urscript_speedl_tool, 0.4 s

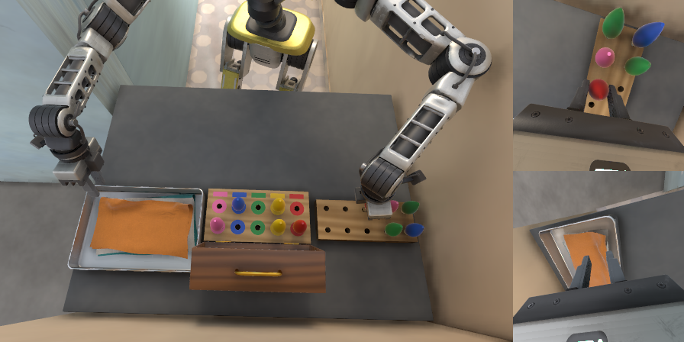R -389 672 222, -1 95 -32, 2 32 95, 28. L 320 693 185, 31 95 0, 0 0 -100, 33. Base. Camera 1561, 2 93 37, 100 -2 0

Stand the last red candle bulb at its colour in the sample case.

speedl(in_tool([0.000, 0.000, 0.000, 0.00, 0.00, 0.00]), a=5) # right
rq_move(189) # right
speedl(in_tool([-0.019, -0.001, -0.063, -0.04, 0.00, 0.12]), a=5) # left
rq_move(183) # left
set_base([0.000, 0.000, 0.000])
